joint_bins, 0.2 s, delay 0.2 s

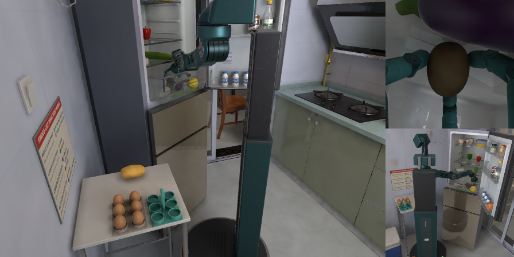R joints 64 66 32 -19 -55 -103, 422 -644 1101, 52 -23 -82, 53 84 10, 49, tips 0 -34 152, 27 15 152, -29 17 152. Torso joints 767. Base. Camera 16 1031 1529, 14 -90 -42, -99 -14 -2

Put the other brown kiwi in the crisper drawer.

128 129 126 128 129 128 59 128 122 130 133 132 130 124 134 131 128 128 128 128
